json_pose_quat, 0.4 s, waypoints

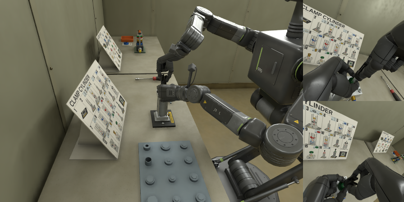R 544 -35 228, 3 3 -100, 71 -70 0, 7, tips 14 30 124, 16 60 125, 7 45 63, -10 43 56, -22 42 51. L 544 -28 180, 0 -91 -42, -100 0 0, 2, tips 15 -35 123, 16 -58 125, 6 -45 63, -10 -43 56, -22 -42 51. Base. Camera 682 778 614, -9 -85 -53, -100 9 2
{"right": {"position": [0.544, -0.035, 0.228], "rotation": [0.008, -0.922, -0.387, -0.020], "gripper": 0.007, "thumb": [0.014, 0.030, 0.124], "index": [0.016, 0.060, 0.125], "middle": [0.007, 0.045, 0.063], "ring": [-0.010, 0.043, 0.056], "little": [-0.022, 0.042, 0.051]}, "left": {"position": [0.544, -0.028, 0.180], "rotation": [0.381, 0.596, -0.596, 0.379], "gripper": 0.002, "thumb": [0.015, -0.035, 0.123], "index": [0.016, -0.058, 0.125], "middle": [0.006, -0.045, 0.063], "ring": [-0.010, -0.043, 0.056], "little": [-0.022, -0.042, 0.051]}, "base": [0.000, 0.000, 0.000]}

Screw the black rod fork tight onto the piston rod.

{"right": {"position": [0.543, -0.034, 0.228], "rotation": [0.007, -0.975, -0.224, -0.016], "gripper": 0.009, "thumb": [0.014, 0.028, 0.124], "index": [0.016, 0.062, 0.125], "middle": [0.007, 0.044, 0.063], "ring": [-0.010, 0.042, 0.056]}, "left": {"position": [0.544, -0.028, 0.181], "rotation": [0.381, 0.596, -0.596, 0.380], "gripper": 0.000, "thumb": [0.021, -0.067, 0.108], "index": [0.023, -0.024, 0.106], "middle": [0.006, -0.045, 0.062]}}
